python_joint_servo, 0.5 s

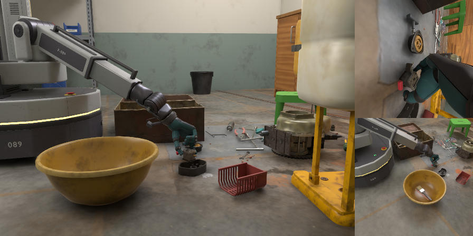R joints 36 63 175 29 -28 -100, 638 -397 32, 13 -57 -81, 87 46 -18, 35, tips 15 10 122, 15 85 123, 6 36 86, -9 31 79, -18 33 70. Torso joints 19. Camera 361 -1426 375, 22 96 -19, 97 -23 -2
arm.servo_j([0.629, 1.104, 0.175, 0.505, -0.482, -1.745])
arm.gripper.move(0.035)
arm.move_thumb(0.015, 0.010, 0.122)
arm.move_index(0.015, 0.085, 0.123)
arm.move_middle(0.006, 0.036, 0.086)
arm.move_ring(-0.009, 0.031, 0.079)
arm.move_little(-0.018, 0.033, 0.070)
torso.move(0.019)

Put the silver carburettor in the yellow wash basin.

arm.gripper.move(0.026)
arm.move_thumb(0.015, 0.014, 0.122)
arm.move_index(0.015, 0.074, 0.123)
arm.move_ring(-0.009, 0.031, 0.078)
arm.move_little(-0.018, 0.033, 0.071)
